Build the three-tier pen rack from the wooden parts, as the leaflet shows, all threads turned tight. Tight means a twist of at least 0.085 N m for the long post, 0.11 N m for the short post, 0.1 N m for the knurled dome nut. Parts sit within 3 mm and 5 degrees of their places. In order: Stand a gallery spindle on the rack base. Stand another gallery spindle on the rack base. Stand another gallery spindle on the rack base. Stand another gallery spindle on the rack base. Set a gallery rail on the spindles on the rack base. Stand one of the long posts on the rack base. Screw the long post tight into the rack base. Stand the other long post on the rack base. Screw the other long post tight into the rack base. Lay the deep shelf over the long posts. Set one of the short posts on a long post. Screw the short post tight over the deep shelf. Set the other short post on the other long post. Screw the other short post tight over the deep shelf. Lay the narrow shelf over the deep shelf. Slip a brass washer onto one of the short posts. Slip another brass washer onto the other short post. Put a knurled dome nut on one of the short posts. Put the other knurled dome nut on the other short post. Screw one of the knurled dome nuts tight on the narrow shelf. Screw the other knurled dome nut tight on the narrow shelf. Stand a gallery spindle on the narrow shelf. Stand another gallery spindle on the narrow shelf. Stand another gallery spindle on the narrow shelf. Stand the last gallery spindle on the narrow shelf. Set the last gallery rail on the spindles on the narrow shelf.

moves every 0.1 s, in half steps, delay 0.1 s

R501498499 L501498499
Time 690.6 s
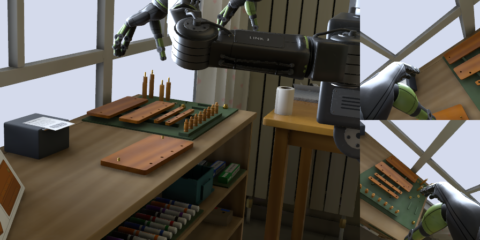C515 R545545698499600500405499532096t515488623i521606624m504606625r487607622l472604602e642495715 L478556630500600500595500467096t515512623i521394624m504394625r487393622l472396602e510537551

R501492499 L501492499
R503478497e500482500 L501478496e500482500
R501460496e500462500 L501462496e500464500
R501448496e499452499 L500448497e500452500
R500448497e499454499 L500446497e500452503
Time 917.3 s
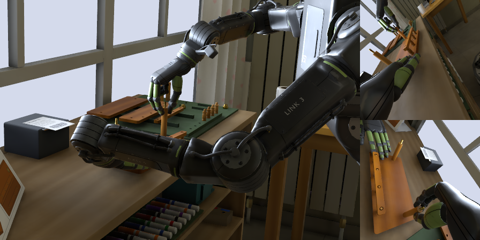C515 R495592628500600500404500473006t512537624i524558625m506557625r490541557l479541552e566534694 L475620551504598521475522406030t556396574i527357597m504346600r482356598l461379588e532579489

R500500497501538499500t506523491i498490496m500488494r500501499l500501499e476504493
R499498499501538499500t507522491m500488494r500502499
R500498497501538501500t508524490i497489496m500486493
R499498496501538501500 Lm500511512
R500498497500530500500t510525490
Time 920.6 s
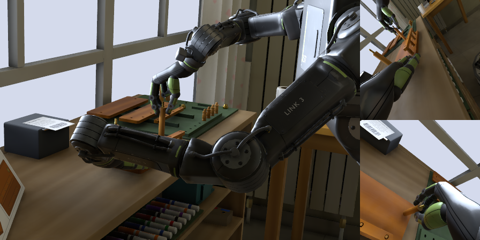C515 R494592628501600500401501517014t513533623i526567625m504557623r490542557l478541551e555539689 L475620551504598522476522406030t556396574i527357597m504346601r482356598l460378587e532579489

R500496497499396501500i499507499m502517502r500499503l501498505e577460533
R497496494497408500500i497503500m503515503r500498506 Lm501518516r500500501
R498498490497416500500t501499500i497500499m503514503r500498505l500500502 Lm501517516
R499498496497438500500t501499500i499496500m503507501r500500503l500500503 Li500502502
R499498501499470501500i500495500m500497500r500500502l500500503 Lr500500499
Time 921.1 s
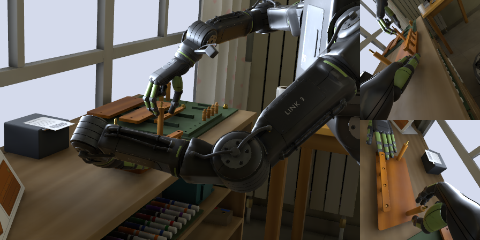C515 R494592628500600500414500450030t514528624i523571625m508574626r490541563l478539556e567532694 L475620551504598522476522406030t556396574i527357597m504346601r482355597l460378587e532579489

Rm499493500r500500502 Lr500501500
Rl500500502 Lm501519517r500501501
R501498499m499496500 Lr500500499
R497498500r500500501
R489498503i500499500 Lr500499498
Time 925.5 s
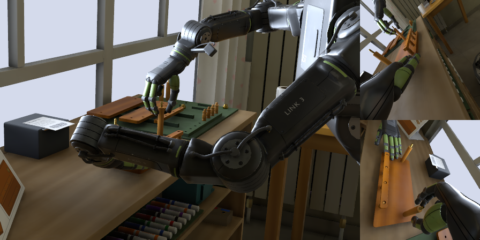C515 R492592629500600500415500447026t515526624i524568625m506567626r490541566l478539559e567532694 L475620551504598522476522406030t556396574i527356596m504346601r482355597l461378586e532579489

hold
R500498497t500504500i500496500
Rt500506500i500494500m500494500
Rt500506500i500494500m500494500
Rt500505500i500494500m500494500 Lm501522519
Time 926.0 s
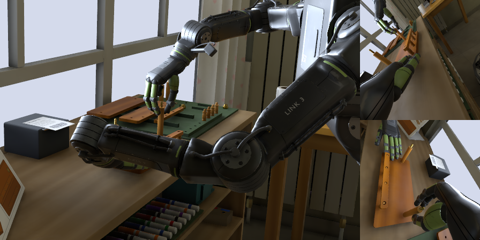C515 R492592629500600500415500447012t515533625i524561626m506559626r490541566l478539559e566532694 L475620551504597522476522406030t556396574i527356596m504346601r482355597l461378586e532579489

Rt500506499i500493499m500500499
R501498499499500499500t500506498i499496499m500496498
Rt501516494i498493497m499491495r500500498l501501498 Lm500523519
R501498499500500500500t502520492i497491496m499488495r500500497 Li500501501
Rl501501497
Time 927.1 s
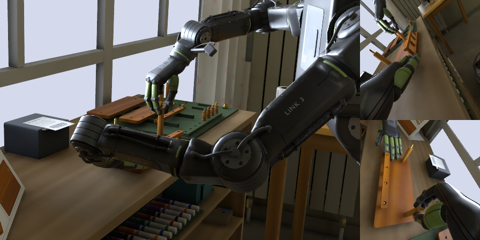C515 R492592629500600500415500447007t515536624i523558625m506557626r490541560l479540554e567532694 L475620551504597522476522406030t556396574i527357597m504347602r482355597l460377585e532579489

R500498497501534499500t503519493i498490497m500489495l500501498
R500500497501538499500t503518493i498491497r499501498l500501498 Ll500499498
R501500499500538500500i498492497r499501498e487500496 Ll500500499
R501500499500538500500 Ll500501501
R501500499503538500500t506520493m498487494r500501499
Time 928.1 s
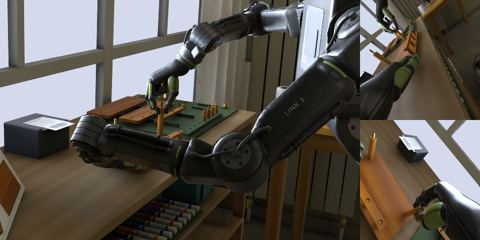C515 R492592628500600500400500500005t512537624i525557625m507557626r490543556l478542551e560535692 L475620551504597522476522406030t556396574i527357597m504347602r482355597l460377585e532579489

hold
R501498496500508500500 Li500500501
R500498494500522500500m498485492
R500500494500534500500
R500500494500538500500 Li500502502
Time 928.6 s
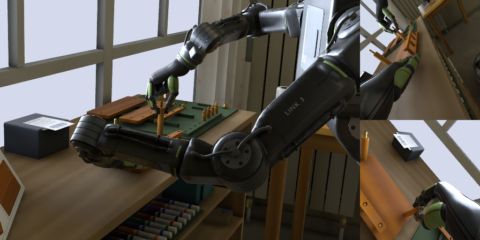C515 R492592629499600500401499514005t512537624i525557625m508557626r490543556l478542551e557537690 L475620551504597522476522406030t556396574i527356597m504347602r482355597l460377585e532579489

R500500494500530500500t512525489 Li500503503
hold
Rt514526489i496488495 Li500500499
Li500499499m501522518
Rt515526488m496484491 Li500499499
R500500494499508499500
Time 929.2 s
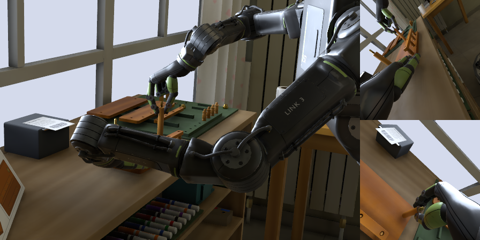C515 R492592629499600500404499527005t511537624i524557625m509557626r490543556l478542551e554538689 L475620551504597522476522406030t556396574i527356597m504347602r482355597l460377585e532579489

R500500494499524499500
R501500493500526500500t516527488
R500500494501514499500
Rt518526488i497487495
hold
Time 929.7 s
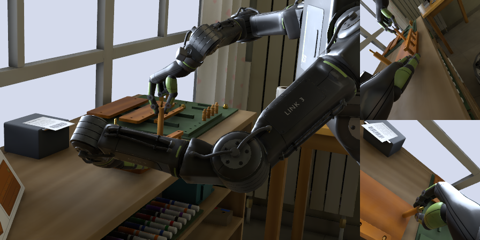C515 R492592629500600500409500541004t510537623i524557625m508556625r490543556l478542551e550540687 L475620551504597522476522406030t556396574i527356597m505347602r482355597l460377585e532579489

hold
Rt510514496i498493498m498493497
Rt499500500i499500500m500501500
Rt500498500i500502500m501503500
R500500494t501496500i500504500m501505500
Rt503490500i500510499m501512500r500499502l500499501e497494500 Lm500522519
Rt505488501i500512500m500513500r500498504l500500503
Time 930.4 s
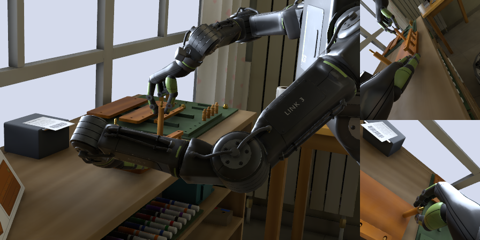C515 R492592628500600500409500541014t510532624i524562625m508561625r490543556l478542551e550539686 L475620551504597522476522406030t556396574i527356596m505346602r482355597l460377585e532579489

R500498497t504491501i500507500m499511500r500499503l500499503
Rt503496500m498503500r500499506l501497504
Rt502500500l501498505
Rm499498500r500499505
R501496499r500500502 L504508493m501523520
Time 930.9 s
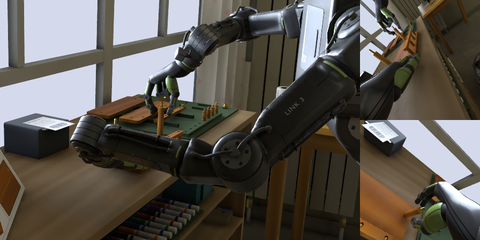C515 R492592628500600500409500540030t515524624i524569625m506570625r490541564l479539558e550539686 L475620551504598522476522406030t556396574i527356596m504346601r482355597l460377585e532579489

R501492499r500500502l500500502 L503490494
R501486499 L500470492
R501476499 L497454483m501521516
R503472497 L493444465490492496500m500516512
R503472497 L485438441489478486500m500508505
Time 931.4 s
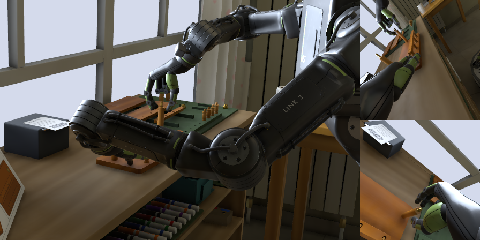C515 R492588628500600500409500540030t515525624i524569625m506569625r490541566l478539560e550538687 L474611547505599516478517404019t556396574i527356596m505369621r482355597l460377585e530577486

R501480499 L499436429488462475500m499487491
R501488499 L530440432490446462500m499481485
L556444440493438456500m499482485
L569446447498434453500m500491491
L573446448505434452500m500493493
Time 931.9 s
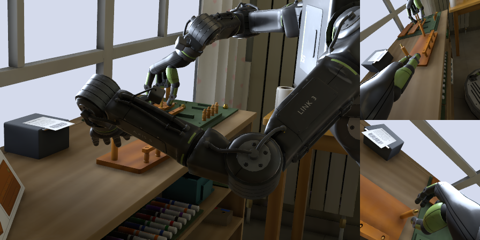C515 R492586628500600500409500540030t515525624i524569625m506569625r490541566l478539560e550537687 L484596530530594518530509405028t556396574i527356596m504351607r482355597l460377585e539576470

L574448450511434452500
L576450448517436455500
L577450447521436456500
L574452450525438460500
L567458457527446467500
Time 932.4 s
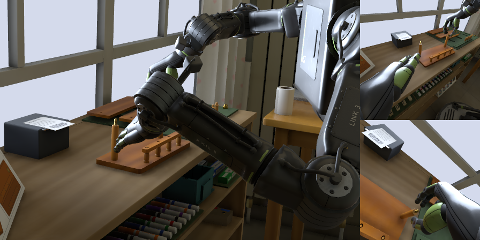C515 R492586628500600500409500540030t515525624i524569625m506569625r490541566l478539560e550537687 L504582518543572555580498440030t556396574i527356597m504346602r482355597l460377585e567577451

L556466466524456476500
L542474474518468481500
L527484484511480489500e555492490
L510494493506492494500e524494493
L501498499
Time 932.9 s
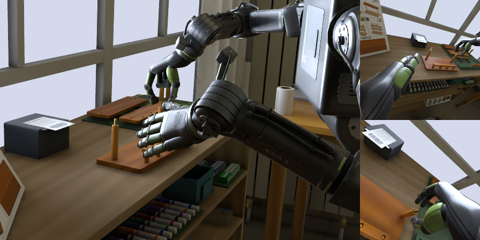C515 R492586628500600500409500541030t515525624i524569625m506569625r490541566l478539560e549537687 L514576513534557574592493462030t556396574i527356597m504346602r482355597l460377585e587574445

hold
hold
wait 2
R500500503 L503500503
hold
hold
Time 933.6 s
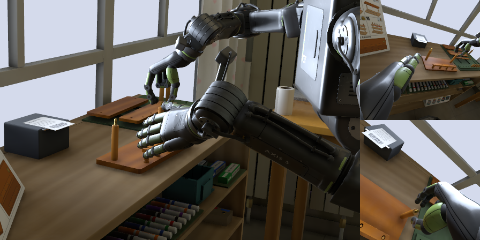C515 R492586628500600500409500540030t515525624i524569625m506569625r490541566l478539560e550537687 L514576513535557574592493462030t556396574i527356597m504346602r482355597l460377585e587574445

hold
Rt500499501i500502501
Rt500492502i499511503m500506502r500500503l501500501
Rt500479502i498522502m500518503r499501525l502497513
Rt500469499i497530498m499525502r497526551l499509537
Rt500471497m498528499r496552552l494540547
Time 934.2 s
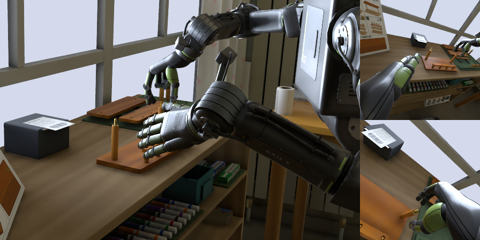C515 R492586628500600500409500540067t515506627i523590628m506585628r489541592l480536575e550537687 L514576513535557574592493462030t556396574i527356597m504346602r482355597l460377585e587574445

Ri499515497m498521498r498564530l491566528
Rm499513498l492554507
Ri500503499l498528495
Rr501507498l501508497
R500496503t500505501i499496501m500495499r500498499l502501500
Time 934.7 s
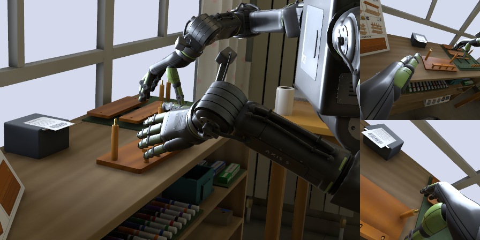C515 R492586628500600500409500540096t515488623i521602625m504606626r488606622l472602604e550537687 L514576513535557574592493462030t556396574i527356597m504346602r482355597l460377585e587574445

R493494518
R483494537t500504501r500496500
R472494560m500499500
R464494577
R460496587
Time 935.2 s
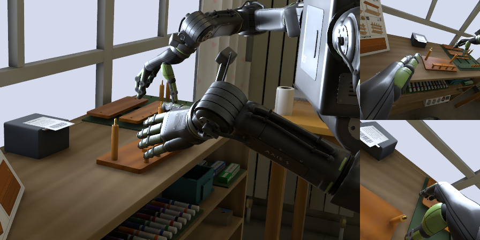C515 R486585640500600500409500540092t515493624i520597627m504601625r487602622l472601604e556535690 L514576513535557574592493462030t556396574i527356597m504346602r482355597l460377585e587574445

R460498589499498501500
R458504591
R457508590
R458512588e510490504
R460514587
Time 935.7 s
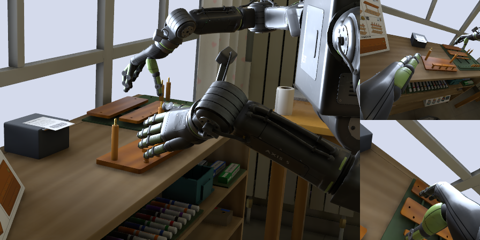C515 R474587664500600500408501539092t515493624i520597627m504601625r487602622l472601604e563532693 L514576513535557574592493462030t556396574i527356597m504346602r482355597l460377585e587574445

R458518585
R460522584500498500500
R460526584
R461530582
R463532578
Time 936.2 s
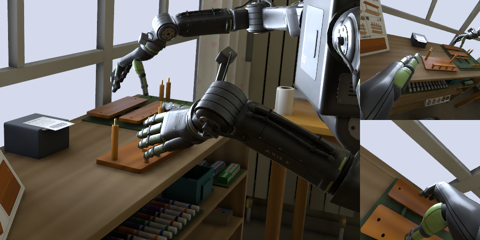C515 R463594687501600499408501539092t515493624i520597627m504601625r487602622l472601604e560534692 L514576513535557574592493462030t556396574i527356597m504346602r482355597l460377585e587574445

R465530570
R474526555
R481520540
R490510521
hold
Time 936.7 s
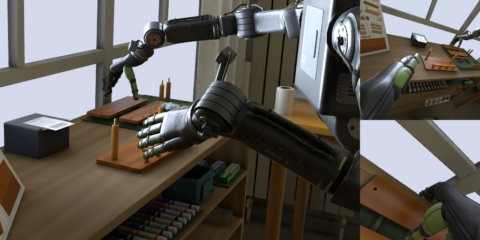C515 R456600701501600499408501539092t515493624i520597627m504601625r487602622l472601604e554537689 L514576513535557574592493462030t556396574i527356597m504346602r482355597l460377585e587574445

hold
hold
hold
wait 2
R500496497
hold
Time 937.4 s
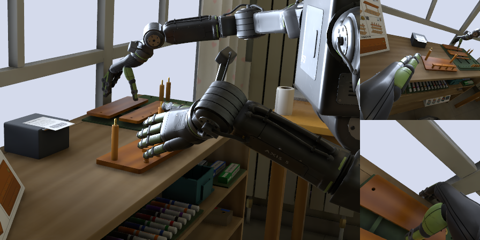C515 R456600701500600500408500539092t515493624i520597627m504601625r487602622l472601604e554538689 L514576513535557574592493462030t556396574i527356597m504346602r482355597l460377585e587574445

hold
hold
R500516494500498503500
R499534493
R499538496
R500528497
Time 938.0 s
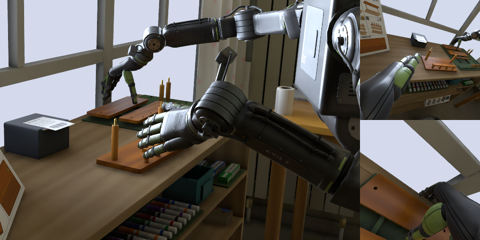C515 R455605700499600500408499538092t515493624i520597627m504601625r487602622l472601604e553540688 L514576513535557574592493462030t556396574i527356597m504346602r482355597l460377585e587574445

R501516499
R501504499
hold
R503498500
Rt500506500i501502498m500494500r500495500l500497501
hold
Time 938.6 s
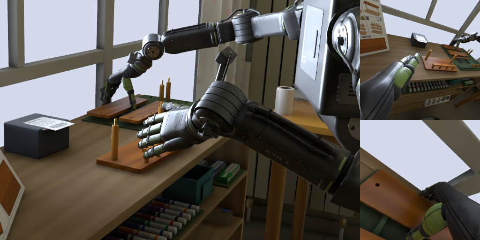C515 R455609700499600500408499538091t515493624i520597627m504601625r487601622l472601604e552541688 L514576513535557574592493462030t556396574i527356597m504346602r482355597l460377585e587574445

Rt500505500m500494500l500499501
Rt500505500m500494500r500495500l500497502
Rt500505500i500508498m500494500r500495500l500486504
Rt500505500m500495500r500495500l500499501
Ri500505498m500499500r500499500l500501500
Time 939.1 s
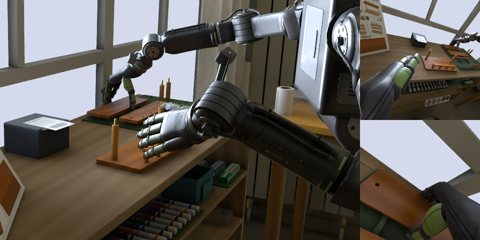C515 R455609700499600500408499538080t515500624i521599626m504593625r488593622l472590609e552541688 L514576513535557574592493462030t556396574i527356597m504346602r482355597l460377585e587574445

Rt500512501i500497501m500497500r500499500l500505499
Rt500520500i500492502m500495500r500498500
Rt500521500i500493502m500493500r500497500
R501494499t500520500i500494501m500490500r500496500l500499500
R501490499m500489500
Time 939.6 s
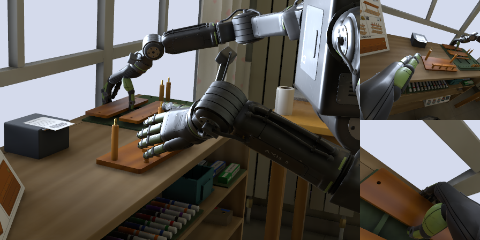C515 R455609700499600500408499538076t516504625i521597627m504594625r487594621l473593608e552541688 L514576513535557574592493462030t556396574i527356597m504346602r482355597l460377585e587574445

R501484499r501495500
R501478499t499521499m500491500
R501464499i500497500
R501442499e504476507
R503422494e510468510
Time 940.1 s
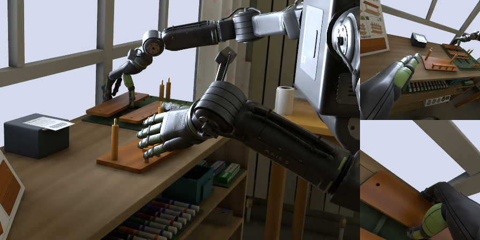C515 R455603700499600500408499538076t515502625i521595627m504592626r488592621l473589609e554538689 L514576513535557574592493462030t556396574i527356597m504346602r482355597l460377585e587574445

R507410482
R512420459
R518440428500502500500
R523458408
R525464401499502499500
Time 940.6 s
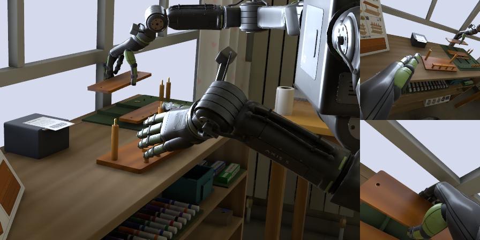C515 R458585689499600500408499539076t515502625i521595627m504592626r488592621l473589609e558532691 L514576513535557574592493462030t556396574i527356597m504346602r482355597l460377585e587574445

R525468401499502499500 L501498499
R526472399
R527476398500502500500e482492493
R527478398
R525482398
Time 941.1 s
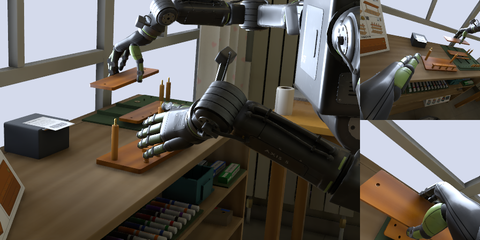C515 R465578662499600500409499541076t515502625i521595627m504592626r488592621l473589609e555531690 L514576513535557574592493462030t556396574i527356597m504346602r482355597l460377585e586574445

R525486398500502497500
R525490398
R527492398500502500500t498522499m501492499r500496501
R527496398e446506464
R527500398499502499500e442500460
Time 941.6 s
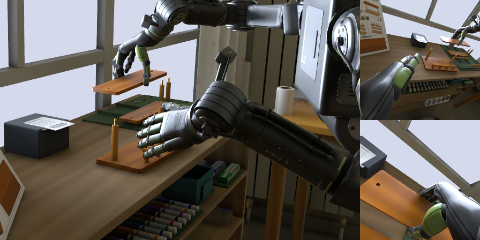C515 R472575632499600500409499542076t514503625i521595627m504592625r487593622l473590609e542533683 L514576513535557574592493462030t556396574i527356597m504346602r482355597l460377585e586574445

R526502399e437504450
R526506399500502500500i500498500r500497500e437512444
R525510404500502500500
R523516416
R516522443
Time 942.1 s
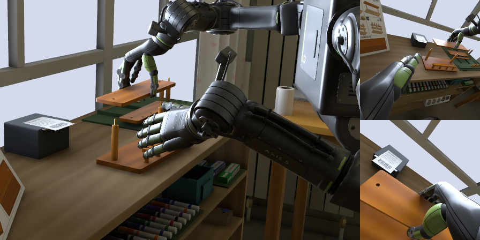C515 R479578606500600500410500544076t514503625i521595627m504592625r487593622l473590609e527536668 L514576513535557574592493462030t556396574i527356597m504346602r482355597l460377585e586574445

R510528473
R506526494
Rt501522499i499498500
hold
hold
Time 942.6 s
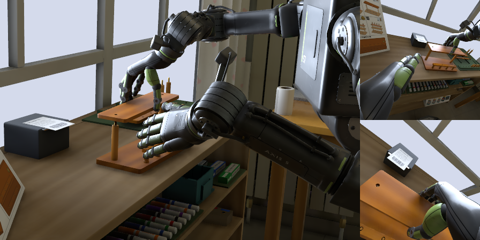C515 R480583603500600500410500544076t514503625i521595627m504593625r487593622l473590609e525539665 L514576513535557574592493462030t556396574i527356597m504346602r482355597l460377585e587574445

hold
hold
hold
R501498504
hold
hold
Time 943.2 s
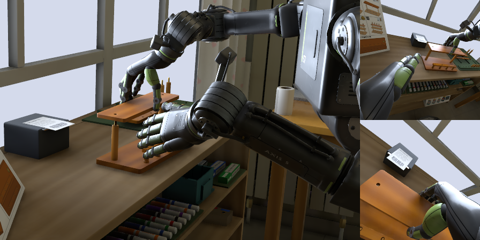C515 R480583603500600500410500544076t515503625i520595627m504593625r487593622l473591609e525539666 L514576513535557574592493462030t556396574i527356597m504346602r482355597l460377585e587574445

hold
R501496501
R501494501
hold
R503496500499500501500
R504498499497500503500
R504500499497500503500
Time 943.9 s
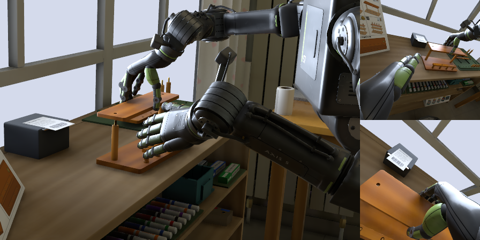C515 R480583603499600499410500544076t515503625i520595627m504593625r487593622l473591609e525539666 L514576513535557574592493462030t556396574i527356597m504346602r482355597l460377585e587574445

R503500500497500503500
hold
R503498500499498501500
hold
R501498501
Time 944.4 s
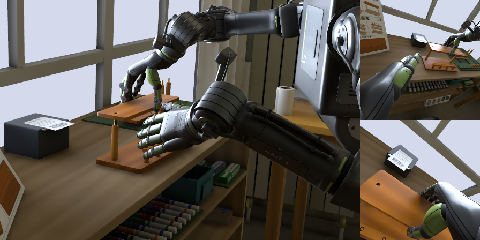C515 R480583602498600497410499543076t515503625i520595627m504593625r487593622l473591608e526539667 L514576513535557574592493462030t556396574i527356597m504346602r482355597l460377585e587574445

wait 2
R501498501
hold
R500500500499500501500
R500500500499498501500
R501500501
hold
R503500500
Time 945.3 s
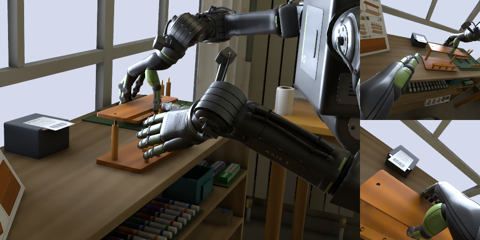C515 R480584602497600497409499542076t515503625i520595627m504593625r487593622l473591608e526540667 L514576513535557574592493462030t556396574i527356597m504346602r482355597l460377585e587574445

R501502501t499521499i500498500
R501504501
R501506501
hold
hold
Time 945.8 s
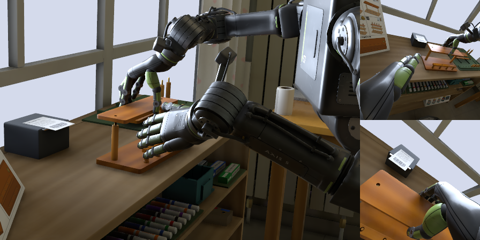C515 R480585602497600497409499542076t515503625i521595627m504593625r487593622l473591608e527540667 L514576513535557574592493462030t556396574i527356597m504346602r482355597l460377585e587574445

hold
R503504500
R501510501
R503510503
R503508503
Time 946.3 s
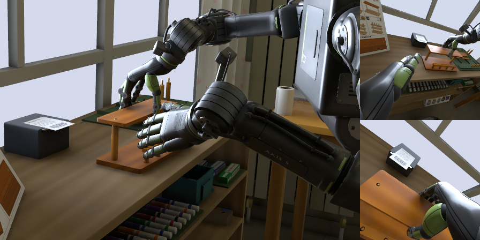C515 R480587602497600497409499542076t515503625i521595627m504593625r487593622l473592608e527541667 L514576513535557574592493462030t556396574i527356597m504346602r482355597l460377585e587574445

R501506501
R501504501t499516500m501493500r500497500
Rt500505500i500499500m500498500r500499500l500501500
Rt500499500i500501500m500501500r500501500
Rt500497500i500502500m500503500r500504500l500503499
R503500500t500496500m500506500r500505500l500504498
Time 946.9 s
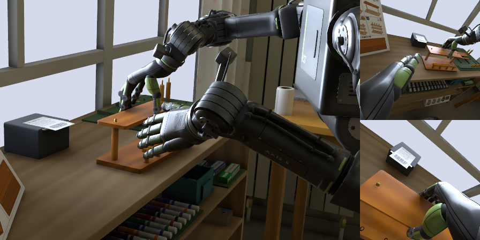C515 R479588602497600497409499542079t514500624i521595627m504593625r487593622l473592608e527542667 L514576513535557574592493462030t556396574i527356597m504346602r482355597l460377585e587574445

Rt500491500i500507498m500509500r500508500l500509496
Ri500510497m500506500
Ri501510497l499507497
R501498501t501500500i500506498
R501494501i500501500
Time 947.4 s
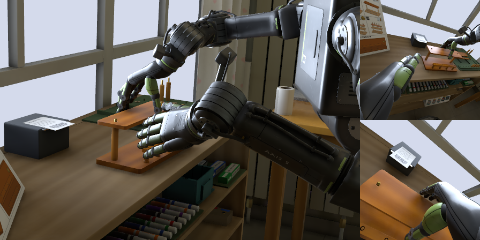C515 R480589602497600497409499542096t514491624i521605624m504602625r487602622l472601604e527542667 L514576513535557574592493462030t556396574i527356597m504346602r482355597l460377585e586574445

R501490501i500497501e497488500
R501480501i500496501
R501474501
R504472501
R503474503
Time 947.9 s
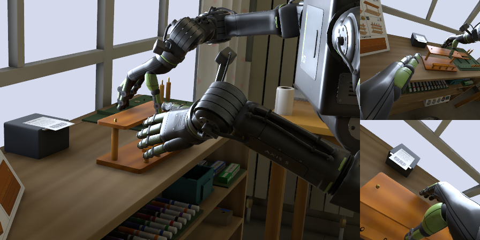C515 R480585602497600497409499542093t515492624i521598626m504602625r487602622l472601604e526539667 L514576513535557574592493462030t556396574i527356597m504346602r482355597l460377585e586574445

R501484501
hold
hold
Rt500499500
Ri501506499m500501500r500493500l500499501
Rt500497499i502507498m501503500r501464494l502480506
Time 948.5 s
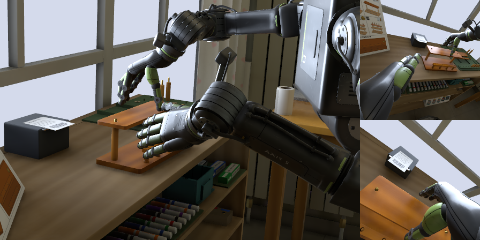C515 R480582602497600497409499542093t515492624i521598627m504602625r487602622l472601604e526538667 L514576513535557574592493462030t556396574i527356597m504346602r482355597l460377585e586574445

Rt500497499i503507498m502504500r502444472l506450496
Rt500497499m502504500r503449449l507440470
Rr502473455l504460453
hold
hold
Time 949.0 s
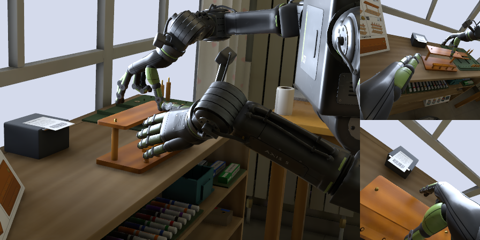C515 R480582602497600497409499542096t515488623i524606624m506606626r490540573l478537571e526538667 L514576513535557574592493462030t556396574i527356597m504346602r482355597l460377585e587574445

Rr500500498l501500497
R503486506t500516501i500488501m500488500r500501496l501500496
R503464514
R505458538500496500500t500514501i500488500m500489500
R508470575501490501500t500512500i500490500m500489500
